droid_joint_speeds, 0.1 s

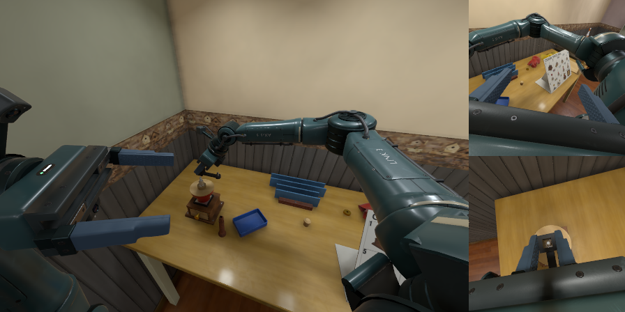R joints 96 38 -105 85 -83 42 -3, 608 -115 241, 40 45 -80, 74 -67 0, 26. L joints 40 -8 -6 133 87 -105 172, 290 -14 468, -14 -97 -22, -99 15 -2, 110. Torso joints 465. Base. Camera 111 -37 613, 77 -34 -54, -41 -91 0

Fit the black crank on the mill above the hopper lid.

[-0.11, -0.06, -0.04, -0.03, -0.10, -0.12, 0.06, 0.87, 0.00, 0.00, 0.00, -0.01, 0.00, 0.00, -0.01, 0.00, 0.000, 0.000, 0.000, 0.00]
